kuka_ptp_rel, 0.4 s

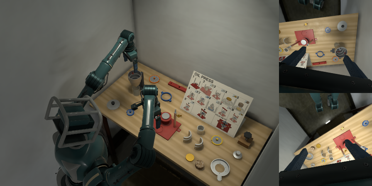R joints 146 21 -114 82 -39 98 -126, 407 -91 1203, 0 0 -100, 0 100 0, 110. L joints 144 -12 135 50 -146 -107 -24, 502 285 1244, 0 0 -100, 0 100 0, 110. Torso joints 335. Base. Camera 1 -781 2307, 30 59 -75, 85 -52 -6

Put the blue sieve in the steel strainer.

R: PTP_REL {A1 -0.06, A2 -0.26, A3 0.02, A4 -0.21, A5 0.03, A6 0.03, A7 0.03}
L: PTP_REL {A1 -0.08, A2 0.18, A3 -0.02, A4 -0.05, A5 -0.02, A6 0.04, A7 -0.09}
SET_base({forward 10.6, left -40.1, turn_left -11.84})
